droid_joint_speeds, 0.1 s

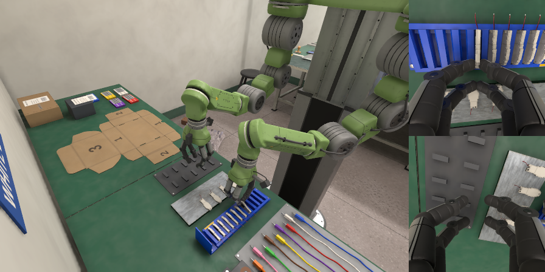R joints -3 -5 62 60 111 158 8, 516 -177 100, 0 0 -100, -26 96 0, 22, tips 18 -19 146, 18 19 146, -18 19 146, -18 -19 146. L joints -28 -6 51 65 129 132 -22, 486 1 34, 11 0 -99, 99 -1 11, 1, tips 19 9 146, 18 -8 146, -18 -5 146, -18 6 145. Torso joints 670. Base. Camera 897 277 636, -55 -60 -59, -75 66 2

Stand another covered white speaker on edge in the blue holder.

[0.00, 0.00, 0.00, 0.00, 0.00, 0.00, 0.00, 0.83, 0.000, 0.000, 0.000, 0.000, 0.000, 0.000, 0.000, 0.000, 0.000, 0.000, 0.000, 0.000, 0.02, -0.01, 0.00, 0.00, 0.01, -0.01, -0.05, 1.00, 0.000, 0.000, 0.000, 0.000, 0.000, 0.000, 0.000, 0.000, 0.000, 0.000, 0.000, 0.000, 0.000, 0.000, 0.000, 0.00]
